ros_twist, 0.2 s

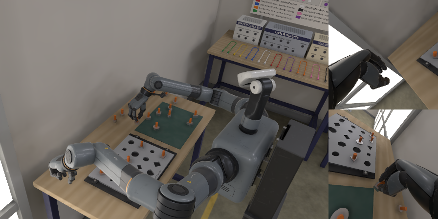R 631 -101 87, 0 -1 -100, 30 95 -1, 5, tips 17 35 123, 24 57 125, 6 56 124, -13 40 62. L 522 456 187, 0 1 -100, -100 0 0, 23, tips 17 -27 124, 25 -66 125, 6 -66 124, -13 -40 66. Base. Camera -109 901 1043, 41 -71 -58, -82 -56 10

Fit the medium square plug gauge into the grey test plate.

right_twist: {linear: {x: -0.077, y: 0.193, z: 0.075}, angular: {x: 0.00, y: 0.00, z: -0.19}}
right_gripper: {position: 0.000}
right_thumb: {thumb_x: 0.000, thumb_y: 0.010, thumb_z: -0.003}
right_index: {index_x: 0.000, index_y: 0.000, index_z: 0.000}
right_middle: {middle_x: 0.000, middle_y: 0.000, middle_z: 0.000}
right_ring: {ring_x: 0.000, ring_y: 0.000, ring_z: -0.009}
left_twist: {linear: {x: 0.000, y: 0.000, z: 0.000}, angular: {x: 0.00, y: 0.00, z: 0.00}}
left_gripper: {position: 0.023}
left_thumb: {thumb_x: 0.000, thumb_y: 0.000, thumb_z: 0.000}
left_index: {index_x: 0.000, index_y: 0.000, index_z: 0.000}
left_middle: {middle_x: 0.000, middle_y: 0.000, middle_z: 0.000}
left_ring: {ring_x: 0.000, ring_y: 0.000, ring_z: 0.000}
cmd_vel: {linear: {x: 0.000, y: 0.000}, angular: {z: 0.00}}
